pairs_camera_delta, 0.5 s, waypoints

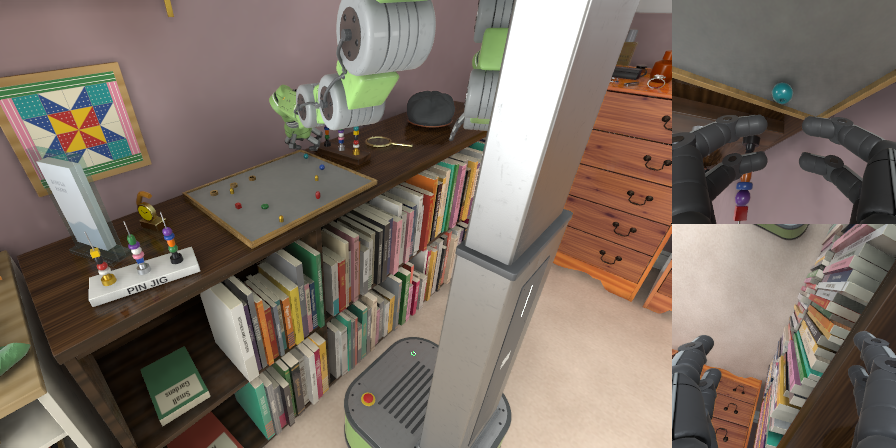R 483 -301 1272, 3 83 55, -93 -18 32, 126, tips 18 -74 147, 18 74 147, -18 74 147, -18 -74 147. L -107 -292 1344, 19 33 92, -96 -13 25, 28, tips 18 22 131, 18 -22 131, -18 -22 131, -18 22 131. Base. Camera 549, -3 -83 -55

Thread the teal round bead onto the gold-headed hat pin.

R: position x=+0 y=+0 z=-1 | L: position x=+3 y=+27 z=+16 rotation rx=+0.4 ry=-0.1 rz=+0.0 grip=+1 thumb thumb_x=+0 thumb_y=-1 thumb_z=+0 index index_x=+0 index_y=+0 index_z=+0 middle middle_x=+0 middle_y=+0 middle_z=+0 ring ring_x=+0 ring_y=-1 ring_z=+0 | base forward=+0 left=+0 turn_left=+0.0
